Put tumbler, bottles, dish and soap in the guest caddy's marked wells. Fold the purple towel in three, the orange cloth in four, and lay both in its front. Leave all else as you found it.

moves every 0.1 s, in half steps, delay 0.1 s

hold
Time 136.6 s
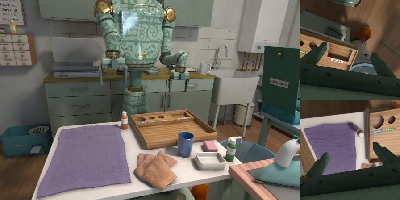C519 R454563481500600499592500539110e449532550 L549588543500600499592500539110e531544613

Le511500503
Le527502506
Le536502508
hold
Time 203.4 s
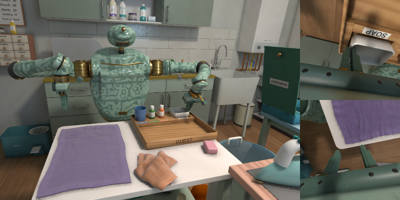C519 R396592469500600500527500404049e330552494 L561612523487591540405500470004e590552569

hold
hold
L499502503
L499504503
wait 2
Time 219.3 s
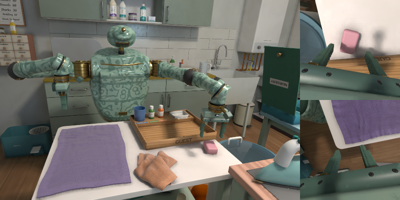C519 R396592469500600500527500404049e330553493 L571609437499600501400499501079e559556508

hold
L502500499
L502506499
L501518497
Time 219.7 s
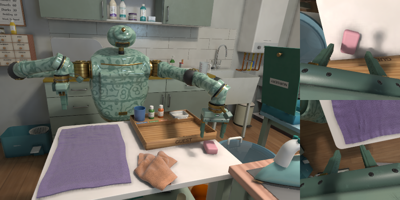C519 R396592469500600500527500404049e330553493 L572609437500600500400500501079e559556508

L499532498e490510495
L499544498
L500544500
L500538500
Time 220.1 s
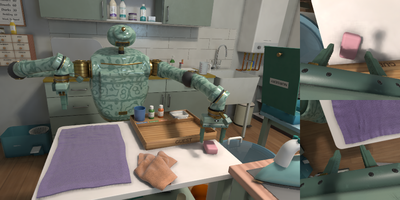C519 R396592469500600500527500404049e330552494 L572617436500600500400500501079e557559507

L500524500
hold
hold
hold
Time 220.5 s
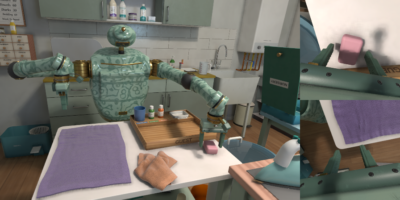C519 R396592469500600500527500404049e330552494 L572621436500600500400500501079e556562507

hold
L500498500500502500460
L500498500500502500460
L498498501500500500468
hold
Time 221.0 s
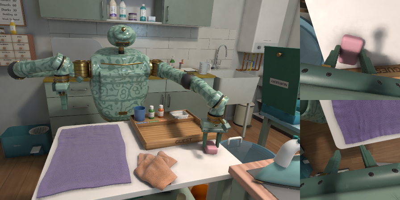C519 R396592469500600500527500404049e330552494 L572621436500600500400500502048e556562507

L501490502
L501470502
L499444504500498500500
L496420514500492500500
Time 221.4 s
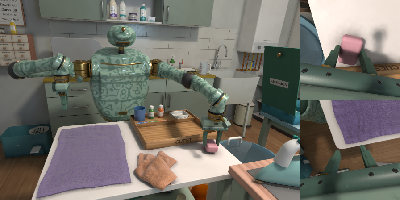C519 R396592469500600500527500404049e330552494 L572617436500600500400500502048e556560507

L492422528500482500500
L487452546500470500500e560468550
L484480557500464500500
L484496562501462502500
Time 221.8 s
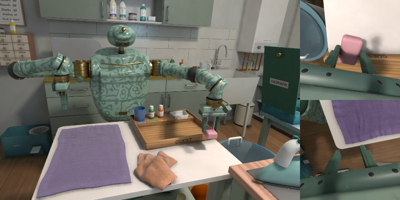C519 R396592469500600500527500404049e330552494 L570605441501600499401501489048e565553514

L483498560501462502500
L481498560501460502500
L481498560501460502500
L483498560501462502500
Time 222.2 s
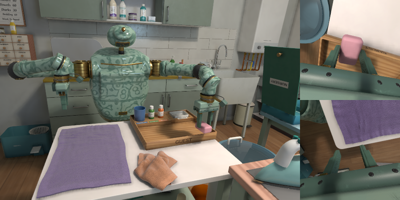C519 R396592469500600500527500404049e330552494 L567604454501600499407500462048e576551526

L483498560503462501500
L483498560503462501500
L483498560501462502500
L483498560501460502500e519484546
